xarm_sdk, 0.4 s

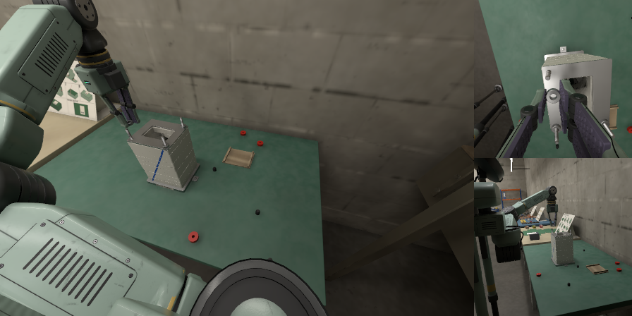R 558 454 294, 1 0 -100, 99 -13 1, 18. Base. Camera 233 23 571, 67 20 -71, 28 -96 0
arm.set_servo_cartesian([558.0, 453.7, 294.5, 179.6, -0.1, 82.5])
arm.set_gripper_position(124)
base.move(0.0, 0.0, 0.0)

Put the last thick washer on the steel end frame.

arm.set_servo_cartesian([550.8, 463.0, 294.4, 179.9, -0.4, 82.5])
arm.set_gripper_position(1)
base.move(0.0, 0.2, 0.0)
